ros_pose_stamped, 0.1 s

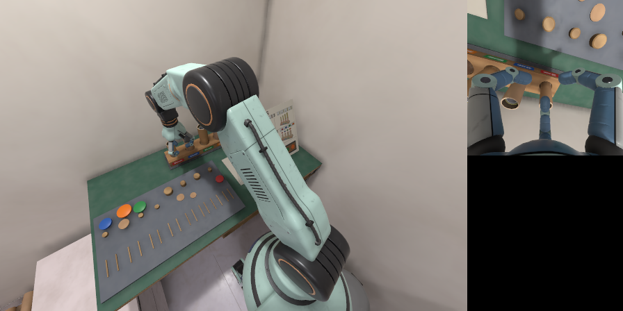R 571 103 163, 1 0 -100, 25 97 0, 47, tips 0 -31 133, 27 16 132, -27 16 133. Base. Camera 34 167 700, 53 -35 -77, -56 -83 0
pose: {position: {x: 0.5713, y: 0.1030, z: 0.1635}, orientation: {x: 0.127, y: 0.992, z: 0.000, w: 0.004}}
gripper: {position: 0.0465}
thumb: {thumb_x: 0.0000, thumb_y: -0.0313, thumb_z: 0.1326}
index: {index_x: 0.0271, index_y: 0.0156, index_z: 0.1324}
middle: {middle_x: -0.0270, middle_y: 0.0156, middle_z: 0.1326}
base: {forward: 0.0000, left: 0.0000, turn_left: 0.000}

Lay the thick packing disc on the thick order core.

pose: {position: {x: 0.5509, y: 0.1588, z: 0.1535}, orientation: {x: 0.083, y: 0.997, z: 0.000, w: 0.004}}
thumb: {thumb_x: 0.0000, thumb_y: -0.0308, thumb_z: 0.1328}
index: {index_x: 0.0270, index_y: 0.0160, index_z: 0.1331}
middle: {middle_x: -0.0266, middle_y: 0.0159, middle_z: 0.1327}
